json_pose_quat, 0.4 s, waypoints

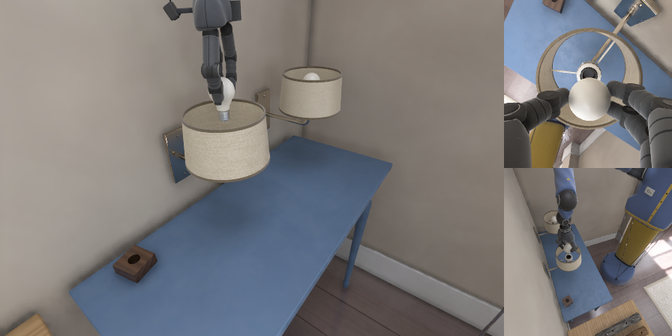R 774 -233 1161, -1 0 -100, 17 -99 0, 45, tips 0 -34 176, 15 33 178, -15 34 178. Base. Camera 566 289 1323, 23 -81 -54, -97 -25 -3
{"arm": {"position": [0.774, -0.233, 1.161], "rotation": [0.000, 0.996, 0.085, -0.004], "gripper": 0.045, "thumb": [0.000, -0.034, 0.176], "index": [0.015, 0.033, 0.178], "middle": [-0.015, 0.034, 0.178]}, "base": [0.000, 0.000, 0.000]}

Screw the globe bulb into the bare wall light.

{"arm": {"position": [0.774, -0.233, 1.151], "rotation": [0.000, 0.996, 0.093, -0.004], "gripper": 0.031, "thumb": [0.000, -0.022, 0.173], "index": [0.015, 0.023, 0.176], "middle": [-0.015, 0.024, 0.176]}}
